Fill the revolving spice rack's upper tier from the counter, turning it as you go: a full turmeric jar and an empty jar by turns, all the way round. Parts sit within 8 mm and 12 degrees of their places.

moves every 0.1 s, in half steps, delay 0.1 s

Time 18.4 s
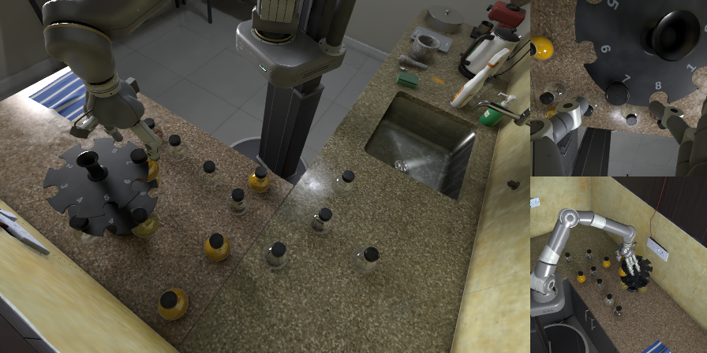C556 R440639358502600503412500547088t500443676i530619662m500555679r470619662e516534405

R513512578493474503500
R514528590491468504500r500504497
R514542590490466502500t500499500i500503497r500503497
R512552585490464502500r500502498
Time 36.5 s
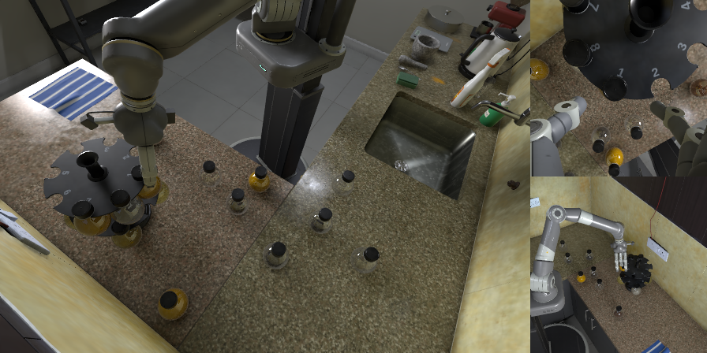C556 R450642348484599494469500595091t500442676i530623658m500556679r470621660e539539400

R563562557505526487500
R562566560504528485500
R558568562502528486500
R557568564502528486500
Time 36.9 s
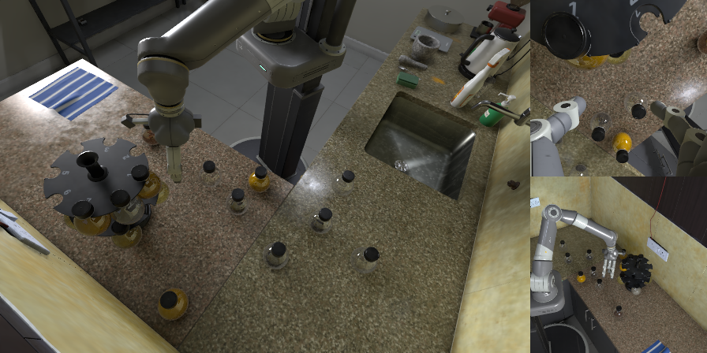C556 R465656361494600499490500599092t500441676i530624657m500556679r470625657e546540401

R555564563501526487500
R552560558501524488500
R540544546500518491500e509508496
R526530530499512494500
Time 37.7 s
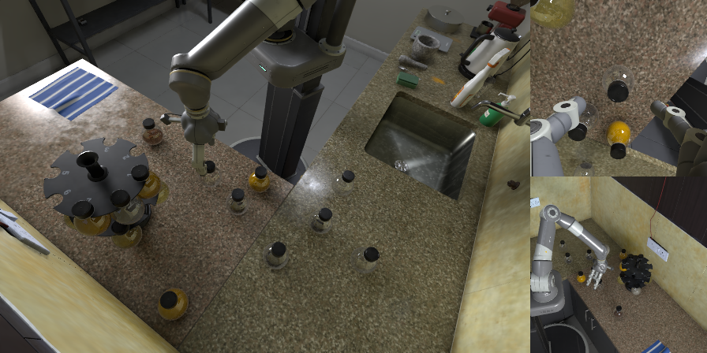C556 R479673377505600499513500599092t500441676i530624657m500557679r470625657e549541400

R503546501t500512500m500489500
R502550499t500511500m500489500
R502542499t500511500m500488500
R503528501t500511500m500488500
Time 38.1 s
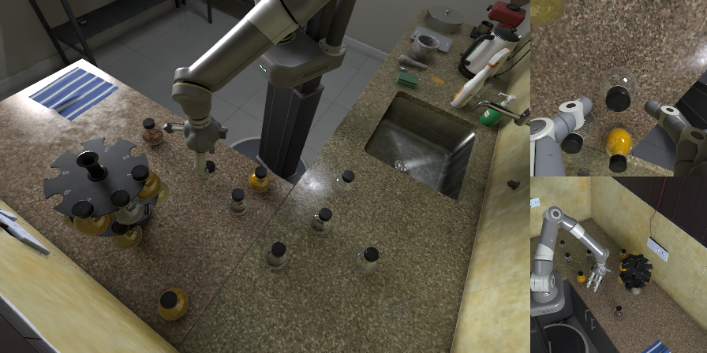C556 R480683376505600499513500599070t500452676i530624657m500545679r470625657e547547395

R501516502t500512500m500488500
R498508501t500512500m500487500
Rt500512500m500487500
Rt500511500m500494500
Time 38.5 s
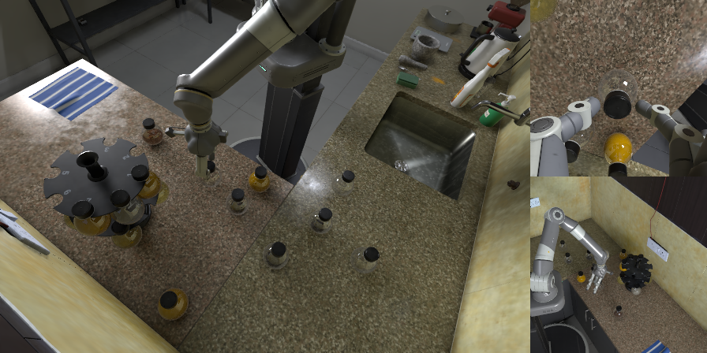C556 R480685377505600499513500599046t500463676i530624657m500532679r470625657e547549394

Rt500506500m500495500
Rt500502499m500495498
R500496500t500506498i500497503m500485495r500497502
R500480500t500511496i500494505m500477492r500493506
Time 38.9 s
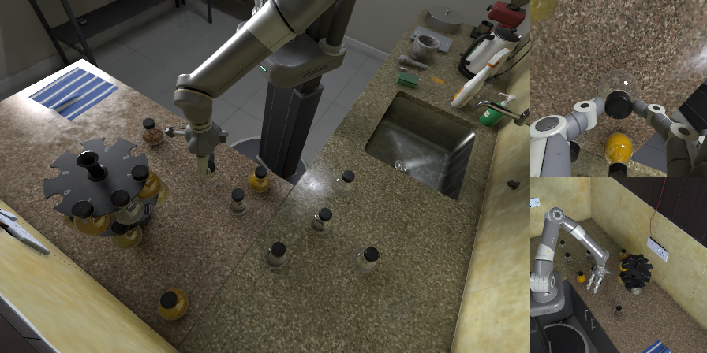C556 R480685376505600499513500599036t500469676i530624657m500528679r470625657e547549394

R498462501500496500500t500514495i500493506m500476491r500492506
R489454500500482500500t500515495i500492506m500477492r500492506
R479454498502468499500i500492506r500492506
R470456496502462499500i500492506r500492505
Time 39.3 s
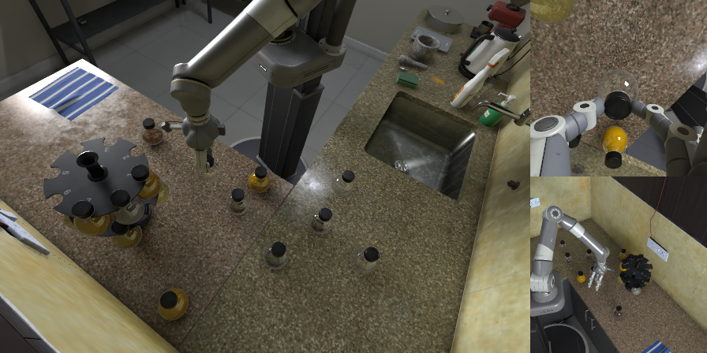C556 R477675376505600500500500600033t500469676i530615664m500526678r470614665e546542399

R465456496500456500500i500492505r500492505
R463454495500454500500i500492505r500492505
R460452494500456500500i500492505r500492505
R457450493500456500500i500492505r500492505
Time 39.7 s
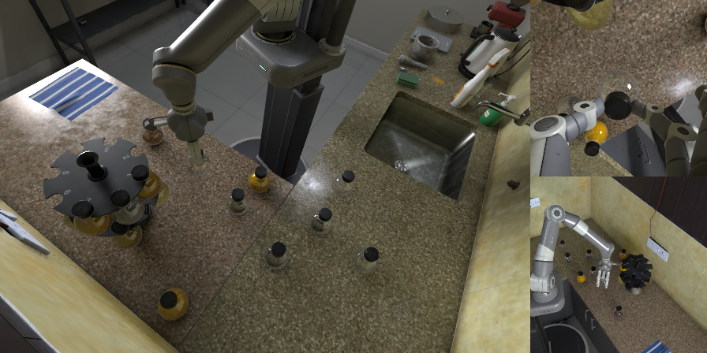C556 R469665375505600502466500594033t500469676i530606670m500526678r470605671e538535403

R458450495500456500500i500492505r500491504
R458450495500456500500i500491504r500494503
R458450495502454499500r500495502e470484516
R457452493502454499500e471486513
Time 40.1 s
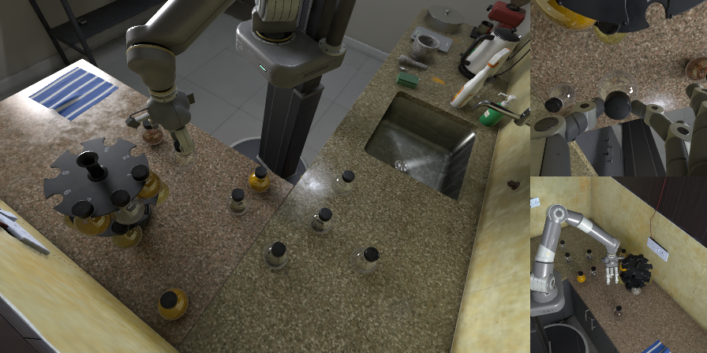C556 R460654374504600504435500576033t500469676i530596675m500526678r470597675e531530408

R459458492500456500500e469486514
R459466492500456500500e468490512
R461472491499454498500e467496508
R464484488500456500500e469500503
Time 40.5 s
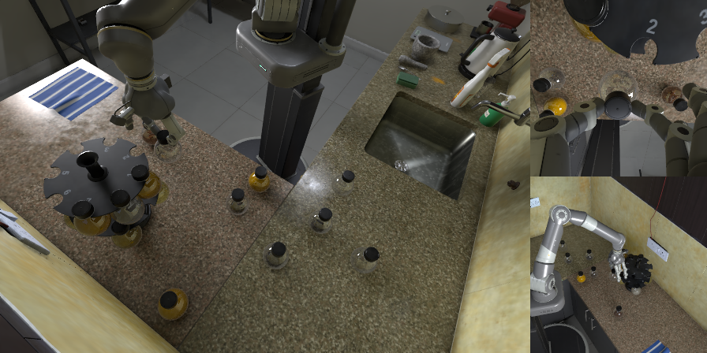C556 R452646372503600505415500552033t500469676i530595676m500526678r470596676e526528410

R470496487500462500500e473504499
R478502490500470500500
R487504495500480500500
R495502498
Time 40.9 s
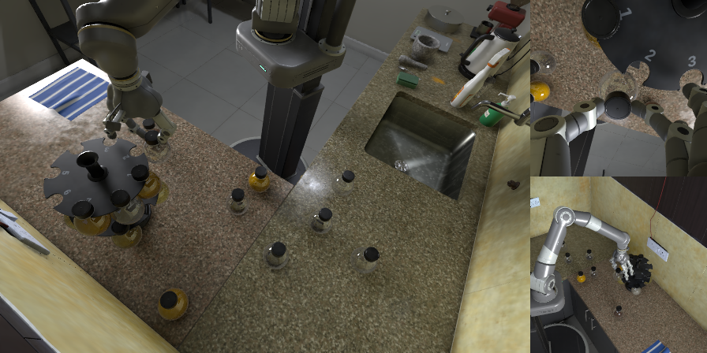C556 R445645370502600506403500526033t500469676i530595676m500526678r470596676e519529410

R497500499498498501500
R500500500
hold
hold
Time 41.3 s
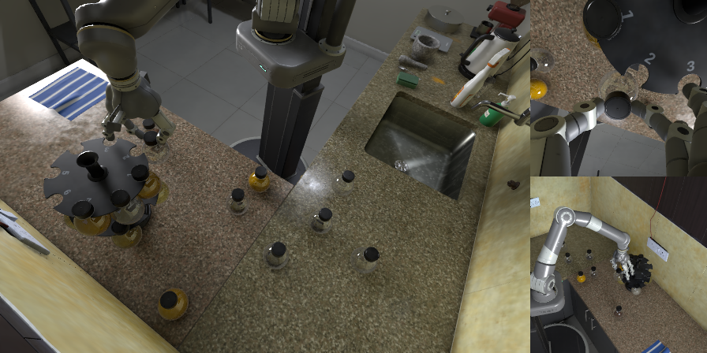C556 R445646370501600505403500525033t500469676i530595676m500526678r470596676e519528410

R489500490
R479500479
R473500473
R472500471
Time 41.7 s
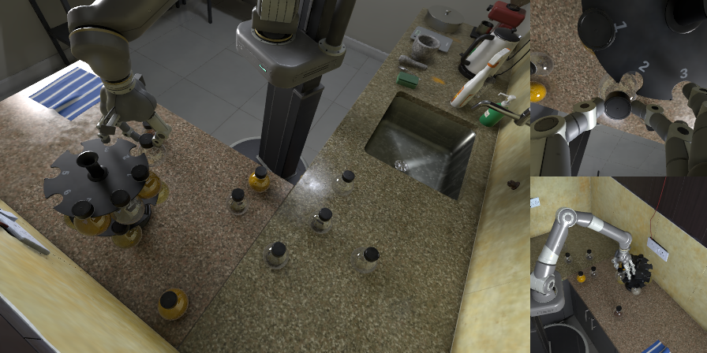C556 R442646366501600505403500525033t500469676i530595676m500526678r470596676e517530408

R474500477500500500500
R481500482
R488500488
R494498492498502501500
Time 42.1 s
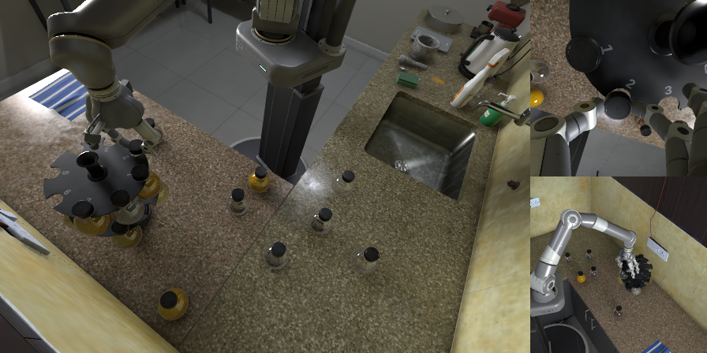C556 R437646361502600505403500525033t500469676i530595676m500526678r470596676e513535404

R503498492500514500500
R509500490500528500500
R516500482500532500500
R520500476500532500500
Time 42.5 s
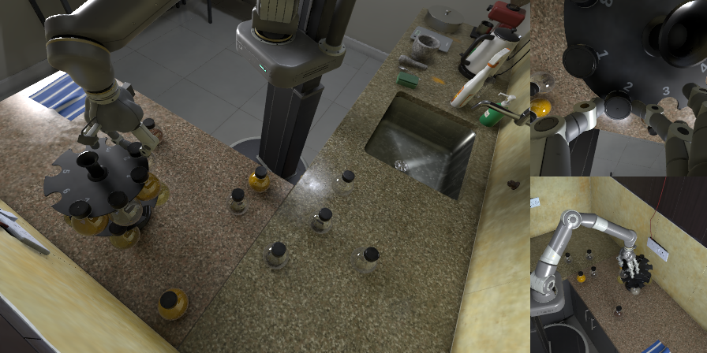C556 R439646359503600505409500541033t500469676i530595676m500526678r470596676e514537402

R517500470500532500500
R518500466500532500500
R515500465500534500500
R512500464500534500500
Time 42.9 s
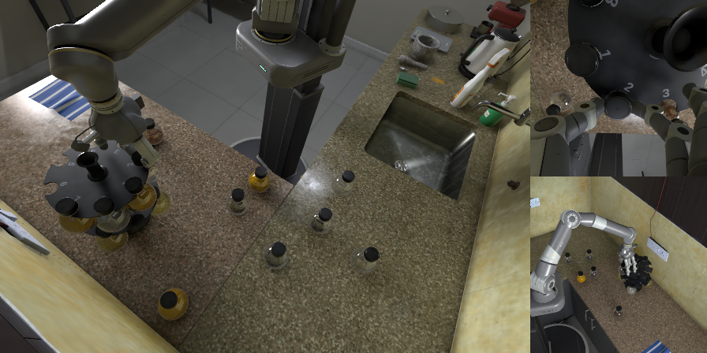C556 R442646351504600504423500564033t500469676i530595676m500526678r470596676e517541398

R509500465498532501500
R504502470498532501500e510526478
R502500475500532500500
R501500482500530500500
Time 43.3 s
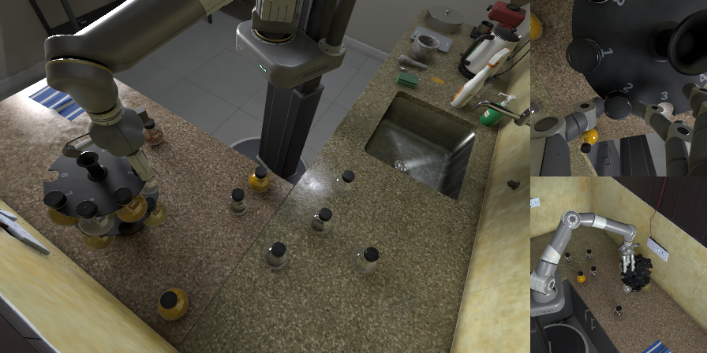C556 R444646345504600503439500579033t500469676i530595676m500526678r470596676e519545395

R499500492500518500500
hold
R500500500498500501500
R500500500
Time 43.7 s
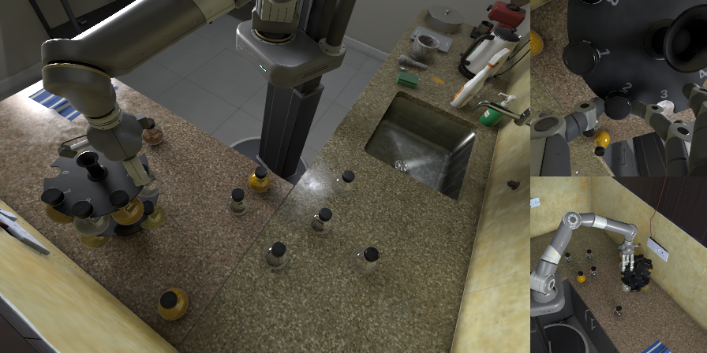C556 R444646343505600503448500586033t500469676i530595676m500526678r470596676e520548393

R501498502500500500500
hold
R500500500
Rt500512496m500481494
Rt500505499m500492498
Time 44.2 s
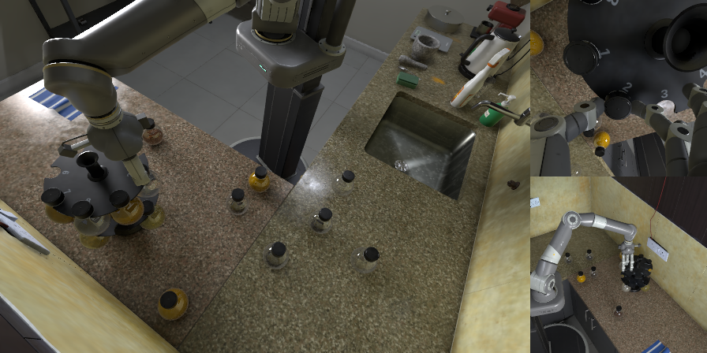C556 R444646343504600503449500586033t500469676i530595676m500526678r470596676e520547393

R498502501t500499500m500501500
Rt500498500m500502500
Rt500497500m500503500
Rt500496500m500503500
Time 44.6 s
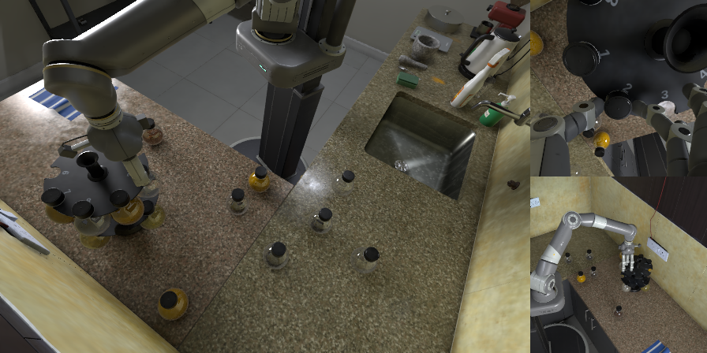C556 R444646343504600503448500586038t500467676i530595676m500529678r470596676e520547393

R500496500t500489500i500512494m500511500r500512494
R500484500t500482500i500520489m500519500r500520489
R501470502t500476500i500518490m500525500r500520488
R503468501i500515490r500516489
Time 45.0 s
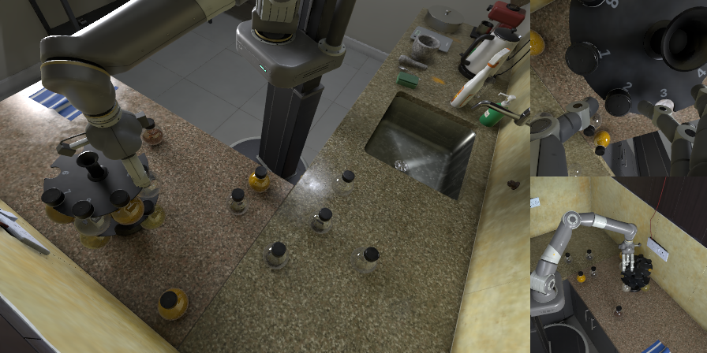C556 R444643343504600503448500586069t500453676i530611667m500545679r470612667e520546394

R505474502t500488500i500512491r500511491
R518490507i500510492r500508493
R538504516
R563520524500502500500i500503497r500503498
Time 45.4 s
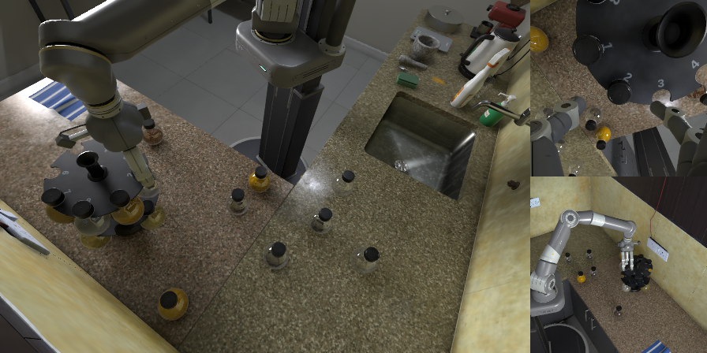C556 R447640344504600502448500586091t500441676i530622659m500556678r470622659e521544396

R585534532
R598544537i500501499
R601546540501502502500e577480525
R601548540e577486525
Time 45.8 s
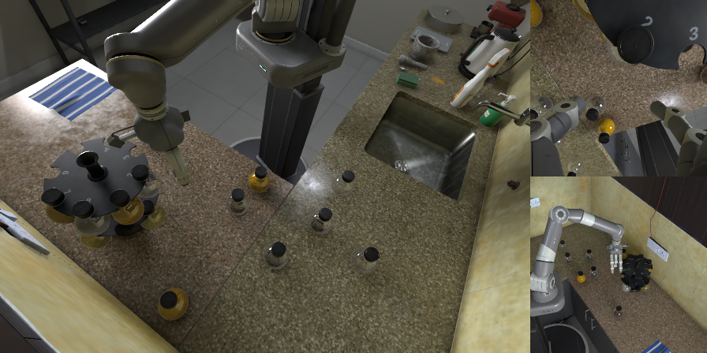C556 R469649353504600502450500587092t500441676i530624657m500556678r470625657e539537402

R602548538500502500500e569488526
R603546539
R603544539
R603544539500502500500
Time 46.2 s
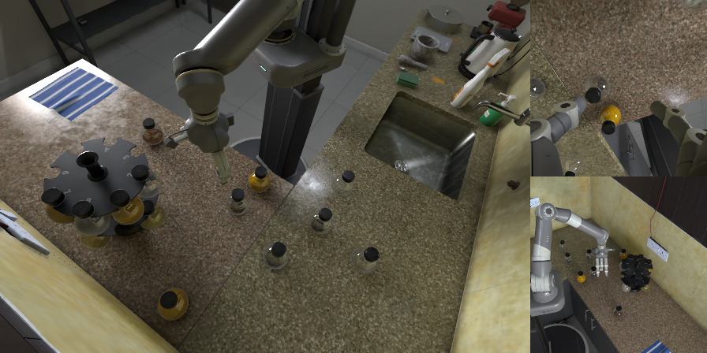C556 R492660361504600501451501587092t500441676i530625657m500556678r470624657e554534409

R603544539
R599542539
R593540537
R572532529500502500500
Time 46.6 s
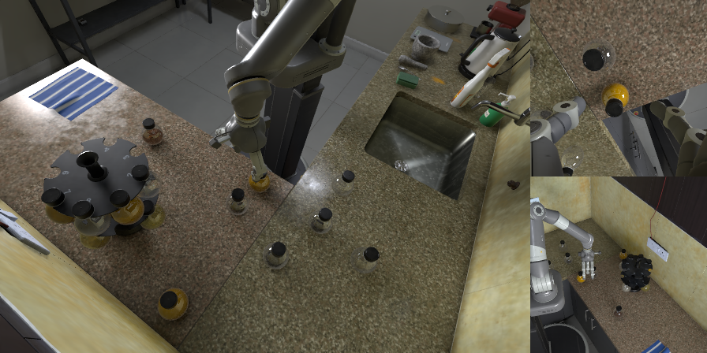C556 R514670370503600501452501588092t500441676i530625657m500556678r470624657e566533417

R550522519e535508515
R526512510502500499500e520508506
hold
hold
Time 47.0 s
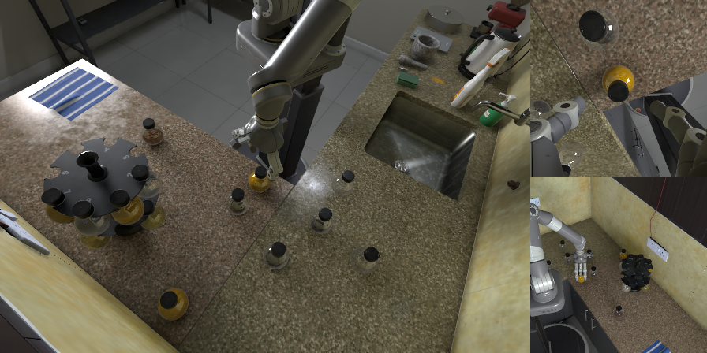C556 R521673373503600502452500588092t500441676i530625657m500556678r470624657e571534419

hold
R500522500t500502500m500498500
R501546502t500510500m500490500
R501550502t500511500m500489500
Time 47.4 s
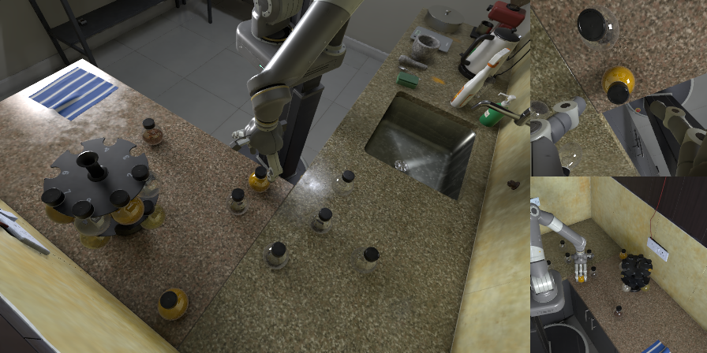C556 R521678373503600502452500588088t500443676i530625657m500554678r470624657e571537415

R500542500t500510500m500488500
R501528502t500511500m500488500
R499518503t500511500m500488500
Rt500512500m500488500
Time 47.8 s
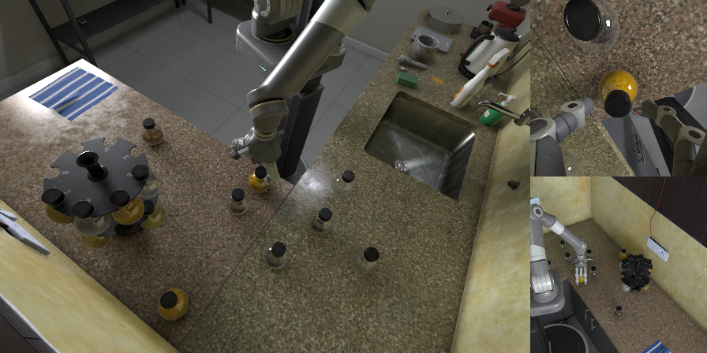C556 R521685373503600502452500588064t500454676i530625657m500541678r470624657e570540411

Rt500512500m500487500
Rt500512500m500489500
R500500500t500511500m500494500
Rt500506500m500496500
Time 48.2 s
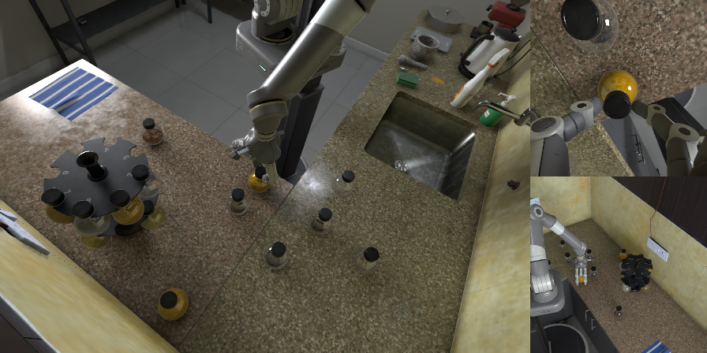C556 R521685373503600502452500588036t500468676i530625657m500528679r470624657e570541411

R500496500t500502499m500495498
R500480500t500506497i500496504m500485495r500497502
R494464501500498500500t500512496i500493506m500477492r500493506
R475454502500490500500t500514495i500493506m500478492r500493506
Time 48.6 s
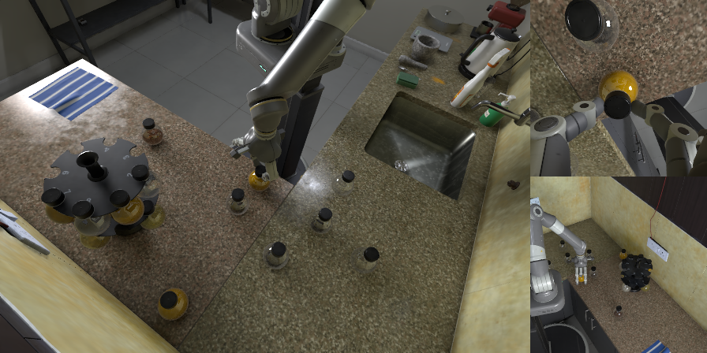C556 R521682373503600502452500588034t500468676i530623658m500526678r470623659e570539412

R451448502500482500500i500492506m500478492r500492506
R426446500500476500500t500515495i500492506r500492506
R410444501500470500500i500492506r500492506
R402444502500470500500i500492505r500492505
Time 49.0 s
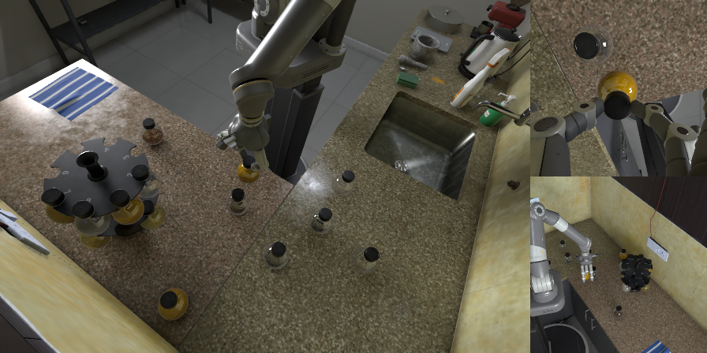C556 R506669373503600502436500577033t500469675i530613666m500525678r470613667e559530416

R400444501502474499500i500492505r500492505e444480497
R401444498502474499500i500492505r500493505
R401444498501474502500t500514496i500492505r500492504
R401446498501474502500i500492505r500495503
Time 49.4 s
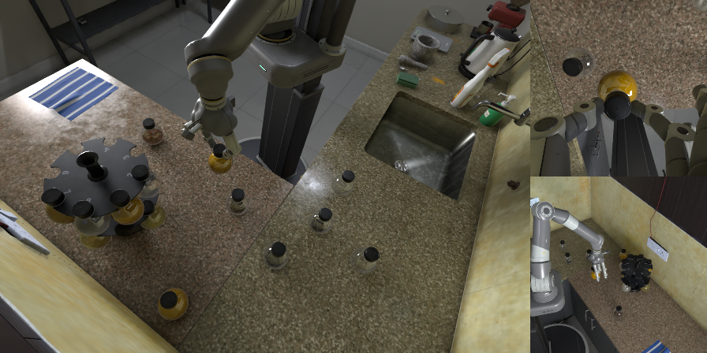C556 R483656373502600503422500562033t500469675i530603672m500525678r470604672e545525416

R401448498500474500500i500494503r500500499
R397452496500472500500r500498501
R396460494500470500500
R402474491500470500500i500498500r500495502
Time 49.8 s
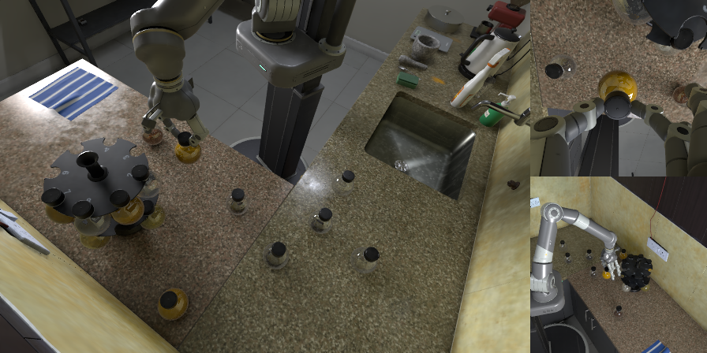C556 R460646372502600503410500543033t500469675i530597675m500525678r470600674e531525414

R411488487500472500500
R437502487500478500500i500498501
R463508490499484503500r500497501
R484504494499492503500
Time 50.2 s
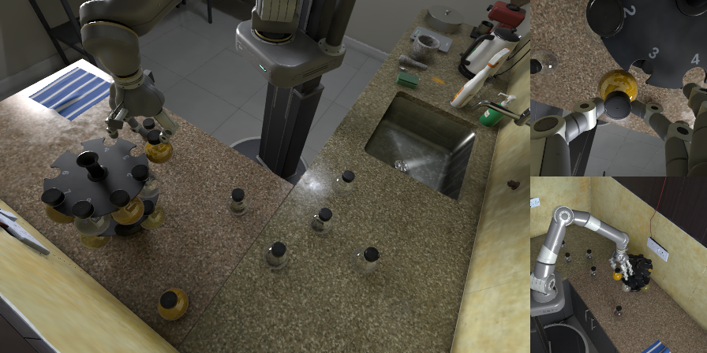C556 R445645370501600504403500526033t500469675i530596676m500525678r470596675e520529410

R497500499
hold
hold
hold
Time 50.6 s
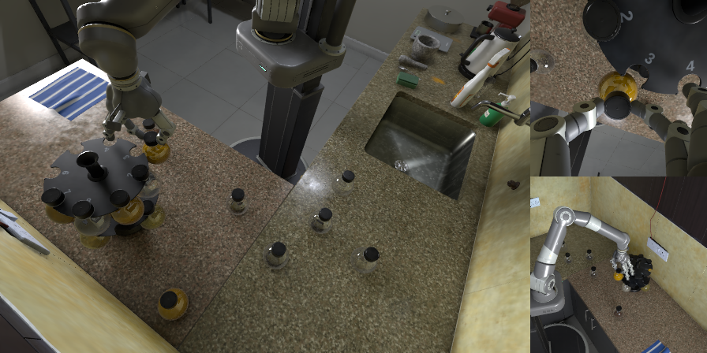C556 R445646370501600504403500526033t500469675i530595676m500525678r470595676e520529409

R489498490e497510488
R478498479e489518481
R473500473e482522480
R473500473e478522481
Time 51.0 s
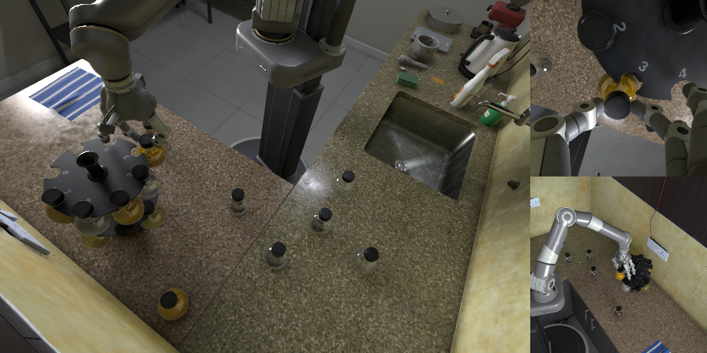C556 R441646366501600504403500526033t500469675i530595676m500525678r470595676e518532406

R474500477e482518484
R480500480e485514487
R488498488e490510493
R495498494498502501500e497506497
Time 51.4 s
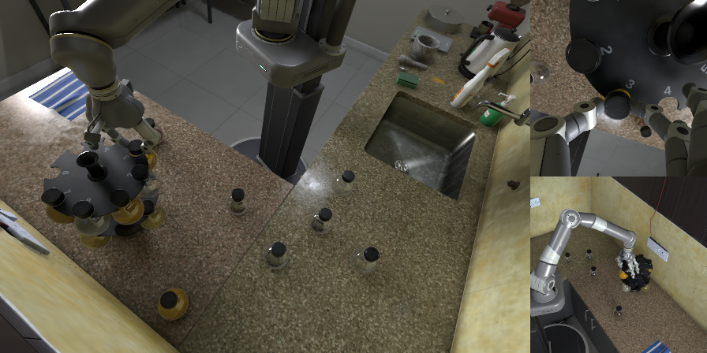C556 R437646361501600504403500526033t500469675i530595676m500525678r470595676e515535403

R503498492498514501500
R510498489500526500500
R516500482500532500500
R518500477500532500500
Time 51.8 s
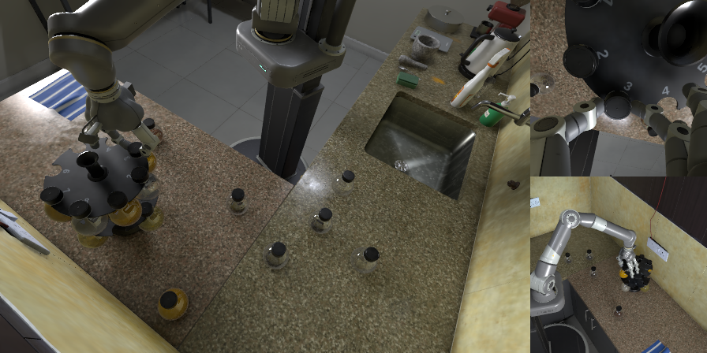C556 R439645358501600503409500542033t500469675i530595676m500525678r470595676e517537401

R518500472500532500500
R518500466500532500500
R516500462500534500500
R512500464498534501500
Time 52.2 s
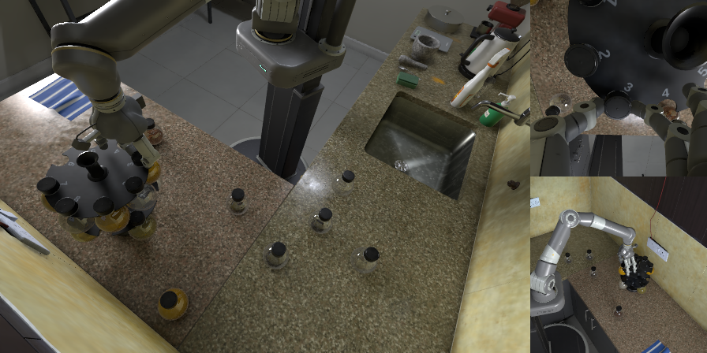C556 R442646351502600503423500564033t500469675i530595676m500525678r470595676e520542397

R509500467498532501500
R504498470500532500500
R502500475500532500500
R501500482500530500500
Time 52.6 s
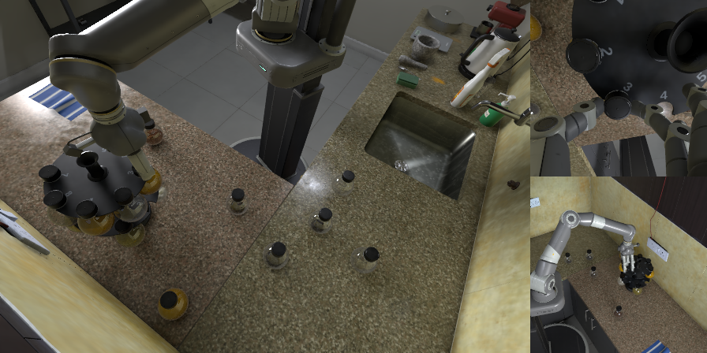C556 R444646344503600502442500581033t500469675i530595676m500525678r470595676e522547393

R500500491500518500500
hold
hold
hold
hold
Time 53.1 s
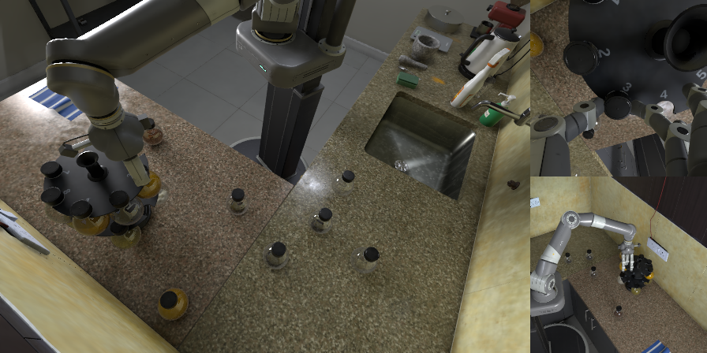C556 R444646343503600502448500586033t500469675i530595676m500525678r470595676e522548392

R501500502t500507498m500489497
R501502502t500501500m500499500
Rt500498500m500501500
Rt500497500m500502500
R498498501t500496500m500503500
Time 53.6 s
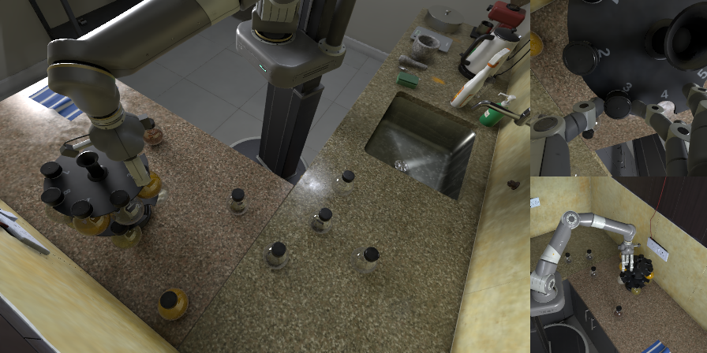C556 R444646343503600502448500586037t500468676i530595676m500528678r470595676e522548392

R498494501t500492500i500508496m500510500r500509496
R500480500t500484500i500517491m500518500r500517491
R500466500t500478500i500523486m500524500r500517491
R503468503t500480500i500520487m500521499r500516490e507488506
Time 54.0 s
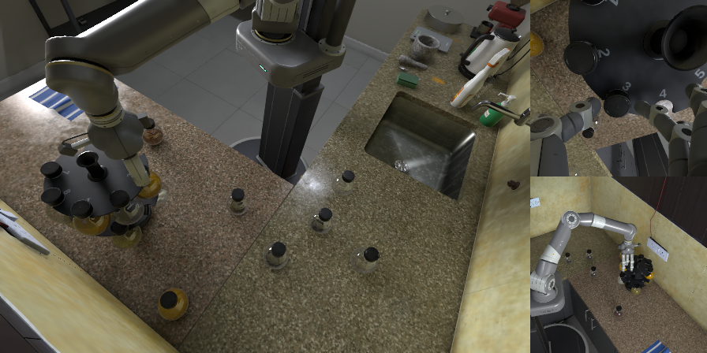C556 R444644343503600502448500586052t500461676i530602673m500536679r470602673e522547393

R511476504500494500500r500515489e512488508
R526488508498484501500i500508493r500512491e522480514
R543498514498474501500r500508493
R562502521499466503500i500505496m500501500
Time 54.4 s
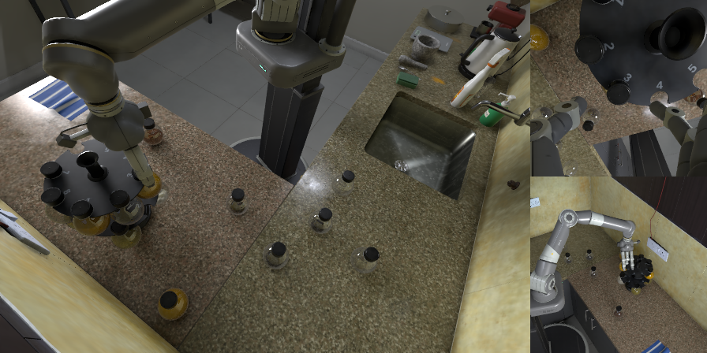C556 R448639344502600501441500581091t500442676i530621661m500556678r470623659e527542397

R574508524497458503500r500502498
R580512523497456503500r500504496
R580514523497456503500
R582516522496456502500
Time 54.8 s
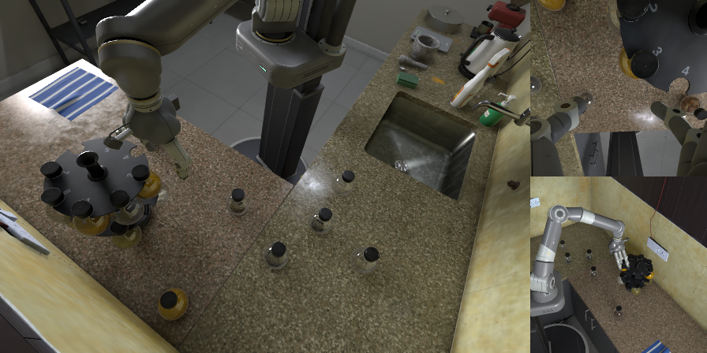C556 R462641349500600499421500562092t500441676i530624657m500557678r470622660e535534404

R584518522496458502500
R586520521496460502500
R588522520496458502500e528470547
R590524519494458501500e522472545
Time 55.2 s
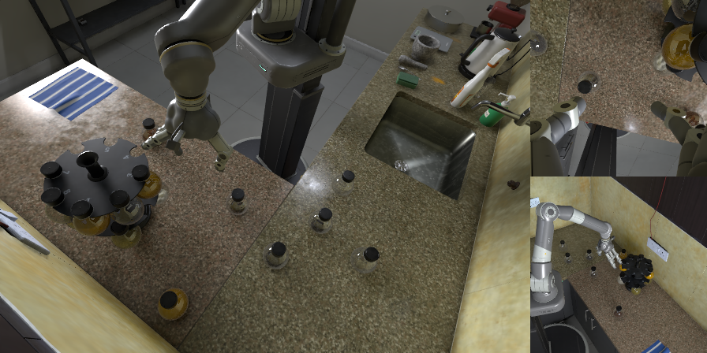C556 R483645354498600495404500528092t500441676i530625657m500557678r470622660e544523419

R590524519494460501500
R587524518496460500500
R589524517495458498500
R591524516495458498500
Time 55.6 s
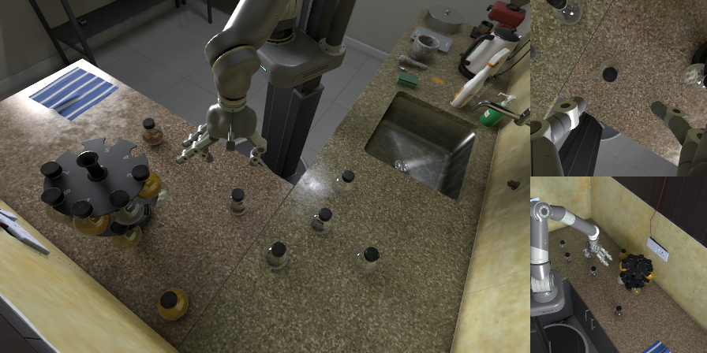C556 R504651358500600490400500496092t500441676i530625657m500557678r470622660e546518428

R589524517495460498500
R588522515495460498500
R588522515497458497500
R588522515497458497500
